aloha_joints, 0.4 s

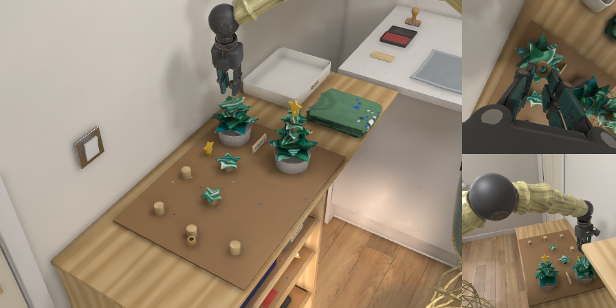R joints 119 12 35 75 129 62 114, 903 -112 224, 4 -12 -99, -96 -26 0, 23. Torso joints 803. Camera 98 1034 1151, 44 -62 -65, -83 -56 -3
[2.082, 0.209, 0.618, 1.317, 2.249, 1.082, 1.988, 0.21, 0.803]

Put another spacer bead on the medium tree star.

[2.057, 0.205, 0.612, 1.317, 2.238, 1.057, 1.998, 0.16, 0.803]
